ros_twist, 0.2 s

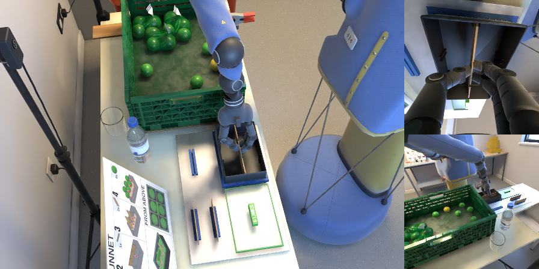R 542 23 62, -2 28 -96, -98 18 7, 0, tips 0 -11 176, 15 8 177, -15 8 177. Camera 881 712 1250, -17 -54 -83, -94 34 -3

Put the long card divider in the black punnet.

twist: {linear: {x: 0.001, y: 0.002, z: -0.055}, angular: {x: 0.00, y: 0.00, z: 0.00}}
gripper: {position: 0.000}
thumb: {thumb_x: 0.000, thumb_y: 0.000, thumb_z: 0.000}
index: {index_x: 0.000, index_y: 0.000, index_z: 0.000}
middle: {middle_x: 0.000, middle_y: 0.000, middle_z: 0.000}
